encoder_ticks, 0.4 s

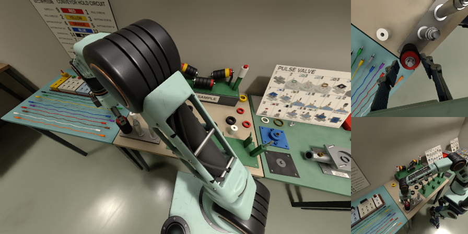R joints -69 38 -8 79 6 63 96, 287 515 157, 0 0 -100, -59 -81 0, 59. Torso joints 380. Base. Camera -8 150 657, 58 13 -80, 21 -98 0
1264,2486,1953,2946,2112,2767,3138,59,380,0,0,2048

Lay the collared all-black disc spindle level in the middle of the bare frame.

1264,2486,1953,2949,2112,2765,3138,86,380,0,0,2048
